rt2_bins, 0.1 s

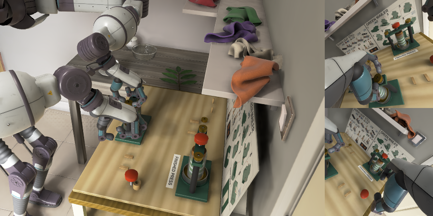R 687 -276 231, 2 1 -100, 93 37 2, 29, tips 24 24 134, 25 92 135, 8 54 93. L 625 -35 190, 1 2 -100, -96 -29 -2, 11, tips 12 -36 133, 38 -80 135, 9 -55 87. Base. Camera 935 -908 841, -16 80 -58, 97 24 6

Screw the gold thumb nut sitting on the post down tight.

0 128 128 128 128 128 128 194 128 128 128 128 128 128 128 128 128 128 128 128 128 128 128 221 129 128 127 127 128 127 128 128 128 128 128 128
